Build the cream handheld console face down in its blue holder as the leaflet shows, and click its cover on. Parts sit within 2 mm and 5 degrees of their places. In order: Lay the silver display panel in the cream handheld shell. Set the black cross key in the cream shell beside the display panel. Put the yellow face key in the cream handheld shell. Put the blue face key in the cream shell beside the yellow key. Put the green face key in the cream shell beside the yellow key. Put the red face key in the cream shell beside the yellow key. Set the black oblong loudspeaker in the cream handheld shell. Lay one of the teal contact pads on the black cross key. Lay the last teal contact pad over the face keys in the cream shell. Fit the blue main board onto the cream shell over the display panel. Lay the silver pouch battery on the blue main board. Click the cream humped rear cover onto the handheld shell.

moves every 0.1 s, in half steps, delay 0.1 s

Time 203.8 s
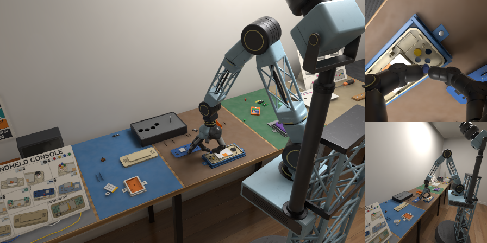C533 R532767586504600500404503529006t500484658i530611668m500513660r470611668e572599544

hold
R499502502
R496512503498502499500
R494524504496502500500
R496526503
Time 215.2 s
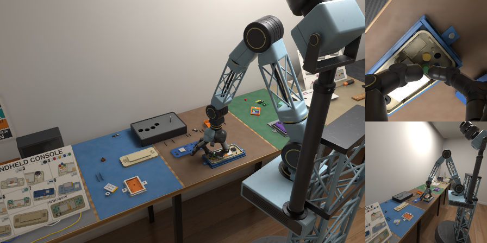C533 R536772584497600501405497530006t500484658i530611667m500513661r470611668e574599548

hold
R502502501
Re494502499
R500504500
R500504500
R500504500
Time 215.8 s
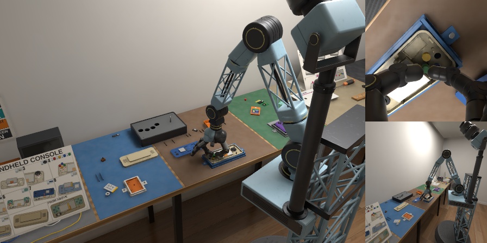C533 R536772585497600501405497530006t500484658i530611667m500513661r470611668e573600548

R500504500
hold
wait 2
Rt500502499m500497498
Rt500501500m500499500
Rt500499500m500501500
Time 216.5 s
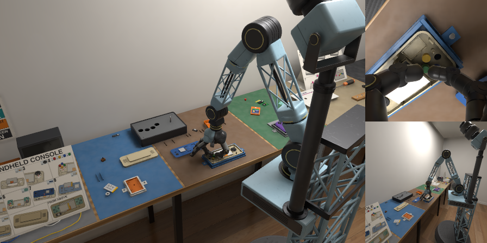C533 R536773585497600501405497530006t500484658i530611667m500513661r470611668e573600548

hold
Rt500498500m500502500
Rt500498500
Rt500497500m500502500
Rm500502500
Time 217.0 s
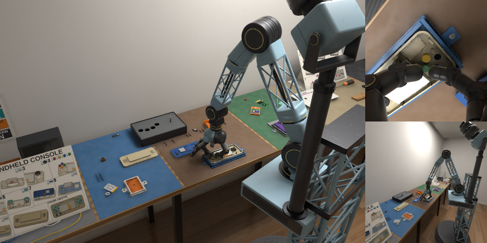C533 R536773585497600501405497530008t500483658i530611667m500514661r470611668e573600548

Rt500497501
R500498500
R500492500
R500482500
R502472501t500501500i500507495r500507495
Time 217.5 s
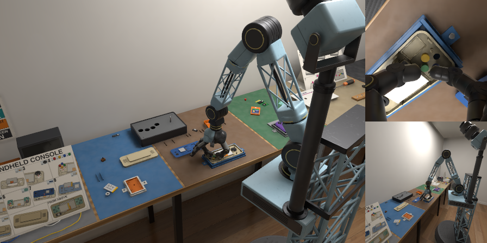C533 R536772585497600501405497530012t500480659i530611667m500516661r470611668e573600548

R500462500t500502499i500510493r500510493
R500456500i500511492m500500499r500511492
R500468500498500499500i500508494r500508494
Rr500504496
Rt500501500i500502498r500502498
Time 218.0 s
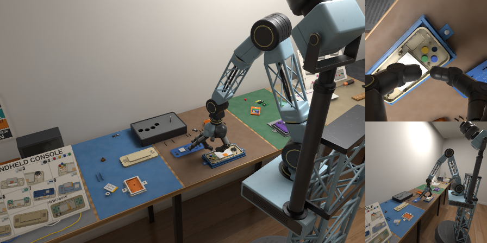C533 R536763584497600501405497530011t500481658i530623658m500516660r470622659e580596542

Rr500502498
R503498504t500498500i500502498m500502500
R510492525502498501500i500503497
R522486551504496502500m500502500
R537488580511494510500
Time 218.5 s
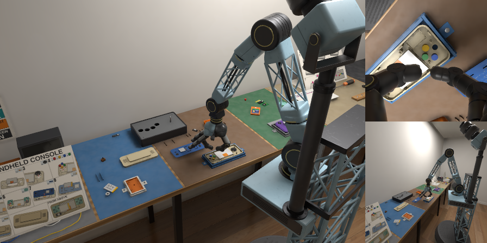C533 R537762588497600501404497529014t500480658i530622659m500517660r470624657e582595544

R547496600519492516500e528498520
R553500612519492511500
R554500615516492503500
R552502618512490499500
R551502616511490496500
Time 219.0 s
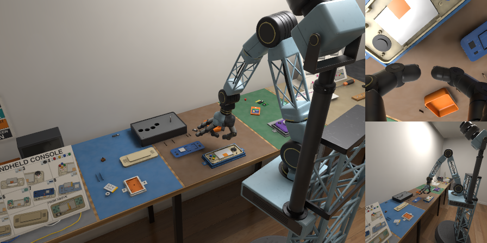C533 R547761612489599512403486522015t500480658i530622659m500518660r470624657e587596551

R551500616511490496500
R549500615512488497500
R552500614512488497500
R552500614512488494500
R549500615512488494500
